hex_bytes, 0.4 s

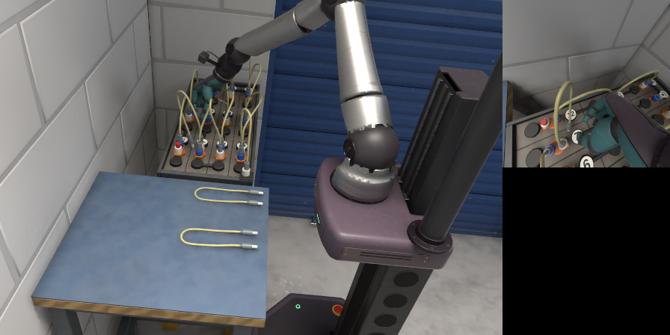R -102 686 1142, -10 89 -45, -66 27 70, 10, tips 15 29 124, 15 65 125, 7 43 74, -10 40 66, -21 39 60. Base. Camera 792, 5 61 79, 100 -9 0

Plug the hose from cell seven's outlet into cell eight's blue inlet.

91485A69775488762FE3A800800800800800800800800800800800800800800800800800800
